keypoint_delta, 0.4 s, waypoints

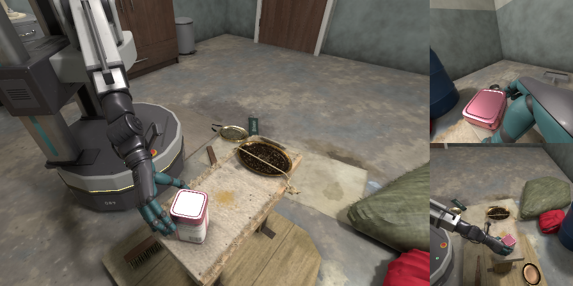R -96 454 309, 72 68 -13, -19 0 -98, 93, tips 15 -8 122, 21 102 119, 4 103 123, -12 104 120, -28 101 99. Camera 549, -1 64 77, 100 2 0

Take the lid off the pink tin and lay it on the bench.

R523474495459536507457536508t500500500i500500500m500500500r500500500l500500500
